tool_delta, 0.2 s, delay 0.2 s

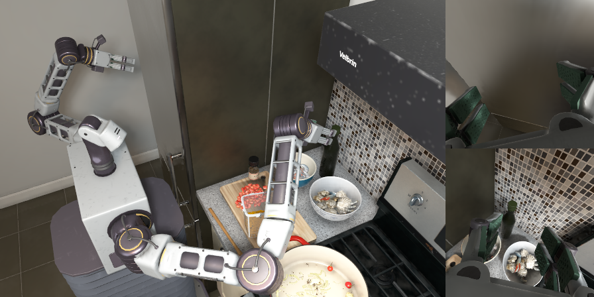R 296 819 954, 56 59 58, 72 0 -69, 66. L -406 744 1303, 67 54 51, 70 -25 -67, 112. Camera 1192, -2 68 73, 100 3 0

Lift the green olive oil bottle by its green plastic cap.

R519479594504494497500 L500500500500500500500
